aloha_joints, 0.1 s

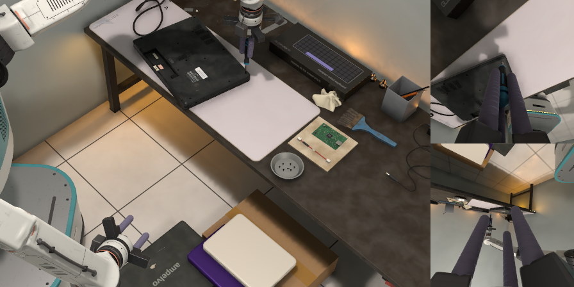R joints 157 27 -14 131 71 -52 -9, 472 -185 160, 22 79 -57, -70 -28 -66, 48. L joints 111 35 37 44 -21 -92 -133, 761 485 129, 0 0 -100, 40 -92 0, 17. Torso joints 313. Camera 648 -1043 1582, 1 62 -78, 100 2 3
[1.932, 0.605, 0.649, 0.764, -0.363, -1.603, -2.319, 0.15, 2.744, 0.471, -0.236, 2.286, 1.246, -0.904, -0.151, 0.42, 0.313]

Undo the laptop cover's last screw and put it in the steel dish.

[1.924, 0.615, 0.681, 0.766, -0.390, -1.612, -2.520, 0.00, 2.744, 0.471, -0.236, 2.286, 1.246, -0.903, -0.152, 0.42, 0.313]
